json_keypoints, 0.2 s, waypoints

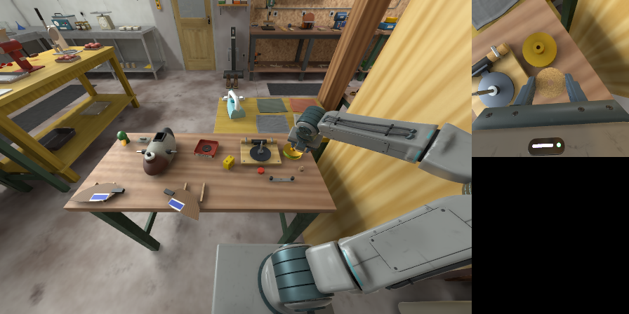R 513 -125 134, 42 -22 -88, -49 -87 -1, 51. Camera 18 151 601, 68 0 -73, 1 -100 0
{"arm": {"points": [463.1, -97.9, 239.5, 530.5, -93.9, 134.2, 495.7, -155.7, 133.4]}}

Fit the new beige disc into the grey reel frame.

{"arm": {"points": [504.2, -14.0, 245.7, 569.0, 2.1, 140.4, 548.2, -62.6, 139.6]}}
